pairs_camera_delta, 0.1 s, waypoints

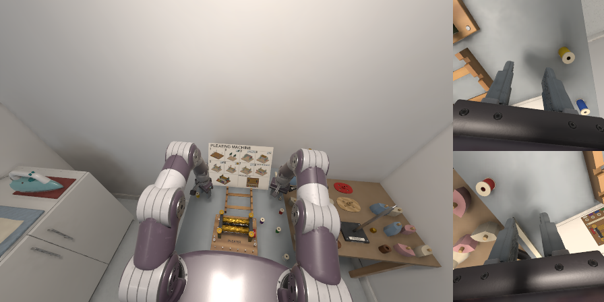R 294 257 906, 0 68 73, -90 -32 29, 34. L -124 253 905, 1 73 69, -76 -44 48, 43. Base. Camera 917, 0 -72 -69

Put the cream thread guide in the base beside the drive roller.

R: position x=+48 y=-27 z=+63 rotation rx=+1.7 ry=-9.0 rz=-11.4 | L: position x=-26 y=-15 z=+28 rotation rx=+0.2 ry=-26.3 rz=-24.6 | base forward=+0 left=+0 turn_left=+0.0
